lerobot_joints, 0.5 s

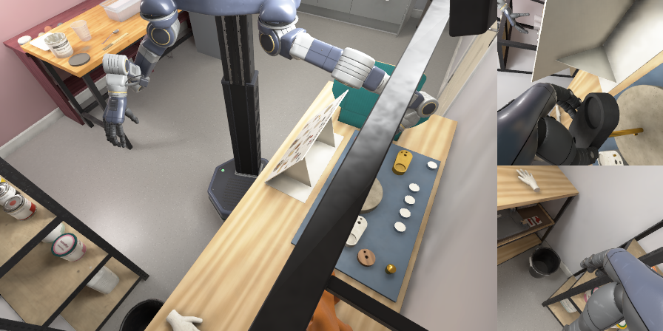R joints 78 43 -67 128 41 -97 20, 406 -281 289, 0 0 -100, 100 0 0, 96, tips 15 -12 123, 21 106 124, 4 106 125, -13 107 122, -28 104 102. L joints 57 91 129 52 -99 -108 154, 295 585 205, 56 -3 -83, 3 100 -2, 49, tips 16 -14 125, 24 -78 125, 7 -79 125, -10 -43 56, -22 -42 51. Torso joints 744. Base. Camera 986 351 1021, -57 -18 -80, -23 97 -6
{"right_j1.pos": 78.4, "right_j2.pos": 43.0, "right_j3.pos": -66.7, "right_j4.pos": 127.7, "right_j5.pos": 41.2, "right_j6.pos": -97.1, "right_j7.pos": 19.6, "right_grip.pos": 100, "right_thumb_x.pos": 14.9, "right_thumb_y.pos": -12.0, "right_thumb_z.pos": 123.1, "right_index_x.pos": 21.1, "right_index_y.pos": 105.6, "right_index_z.pos": 124.2, "right_middle_x.pos": 3.9, "right_middle_y.pos": 106.3, "right_middle_z.pos": 125.3, "right_ring_x.pos": -12.6, "right_ring_y.pos": 106.7, "right_ring_z.pos": 121.6, "right_little_x.pos": -28.2, "right_little_y.pos": 104.4, "right_little_z.pos": 102.2, "left_j1.pos": 56.7, "left_j2.pos": 91.5, "left_j3.pos": 128.9, "left_j4.pos": 51.7, "left_j5.pos": -98.9, "left_j6.pos": -107.5, "left_j7.pos": 153.9, "left_grip.pos": 51, "left_thumb_x.pos": 16.3, "left_thumb_y.pos": -14.4, "left_thumb_z.pos": 124.6, "left_index_x.pos": 23.9, "left_index_y.pos": -78.2, "left_index_z.pos": 125.4, "left_middle_x.pos": 6.5, "left_middle_y.pos": -78.8, "left_middle_z.pos": 125.5, "left_ring_x.pos": -9.9, "left_ring_y.pos": -43.4, "left_ring_z.pos": 55.6, "left_little_x.pos": -21.7, "left_little_y.pos": -41.6, "left_little_z.pos": 51.2, "t1.pos": 744.5, "forward.pos": 0.0, "left.pos": 0.0, "turn_left.pos": 0.0}

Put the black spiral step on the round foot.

{"right_j1.pos": 78.4, "right_j2.pos": 43.0, "right_j3.pos": -66.7, "right_j4.pos": 127.7, "right_j5.pos": 41.2, "right_j6.pos": -97.0, "right_j7.pos": 19.5, "right_grip.pos": 100, "right_thumb_x.pos": 14.9, "right_thumb_y.pos": -12.0, "right_thumb_z.pos": 123.1, "right_index_x.pos": 21.1, "right_index_y.pos": 105.6, "right_index_z.pos": 124.3, "right_middle_x.pos": 3.9, "right_middle_y.pos": 106.3, "right_middle_z.pos": 125.3, "right_ring_x.pos": -12.6, "right_ring_y.pos": 106.7, "right_ring_z.pos": 121.6, "right_little_x.pos": -28.2, "right_little_y.pos": 104.3, "right_little_z.pos": 102.2, "left_j1.pos": 56.8, "left_j2.pos": 90.4, "left_j3.pos": 128.9, "left_j4.pos": 51.1, "left_j5.pos": -98.3, "left_j6.pos": -107.0, "left_j7.pos": 153.8, "left_grip.pos": 36, "left_thumb_x.pos": 18.3, "left_thumb_y.pos": -47.4, "left_thumb_z.pos": 116.5, "left_index_x.pos": 22.4, "left_index_y.pos": -61.5, "left_index_z.pos": 122.2, "left_middle_x.pos": 5.3, "left_middle_y.pos": -62.2, "left_middle_z.pos": 121.0, "left_ring_x.pos": -10.1, "left_ring_y.pos": -43.7, "left_ring_z.pos": 55.4, "left_little_x.pos": -21.0, "left_little_y.pos": -40.8, "left_little_z.pos": 52.0, "t1.pos": 744.6, "forward.pos": 0.0, "left.pos": 0.0, "turn_left.pos": 0.0}
